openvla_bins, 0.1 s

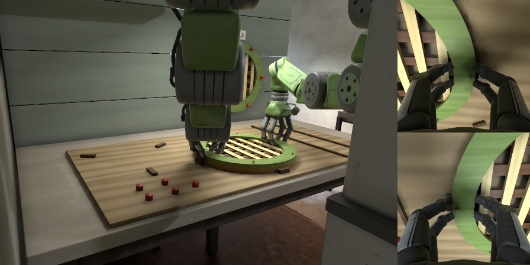R 285 28 1122, -3 97 25, -85 11 -51, 35, tips 18 -25 146, 18 26 146, -18 26 146, -18 -25 146. L 27 61 965, -3 97 25, -85 11 -52, 35, tips 19 25 146, 18 -26 146, -18 -26 146, -18 25 146. Base. Camera 350, 3 -97 -25

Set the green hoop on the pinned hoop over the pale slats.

128 128 128 128 128 128 43 128 114 134 127 148 138 127 149 138 127 109 138 128 128 128 128 128 128 43 128 141 134 128 108 138 128 108 138 128 147 138 128 128 128
